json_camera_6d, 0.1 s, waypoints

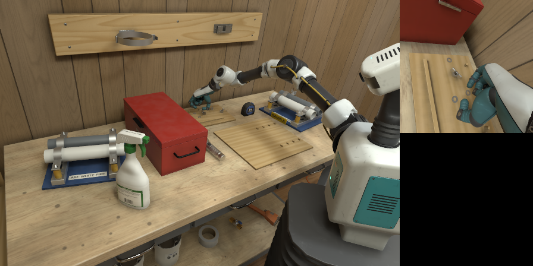R -2 -117 1346, -8 84 53, -97 -19 16, 14, tips 17 27 106, 17 68 107, 6 44 75, -10 40 66, -22 39 60. Base. Camera 666, 8 -84 -53
{"arm": {"position": [-0.002, -0.117, 1.346], "rotation": [-0.233, 0.504, -0.832, -0.969, -0.188, 0.158], "gripper": 0.014, "thumb": [0.017, 0.027, 0.106], "index": [0.017, 0.068, 0.107], "middle": [0.006, 0.044, 0.075], "ring": [-0.010, 0.040, 0.066], "little": [-0.022, 0.039, 0.060]}, "base": [0.000, 0.000, 0.000]}

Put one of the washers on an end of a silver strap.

{"arm": {"position": [-0.002, -0.116, 1.346], "rotation": [-0.223, 0.498, -0.838, -0.971, -0.186, 0.148], "gripper": 0.014, "thumb": [0.017, 0.026, 0.106], "index": [0.017, 0.068, 0.107], "middle": [0.006, 0.044, 0.075], "ring": [-0.010, 0.040, 0.066], "little": [-0.021, 0.039, 0.059]}, "base": [0.000, 0.000, 0.000]}
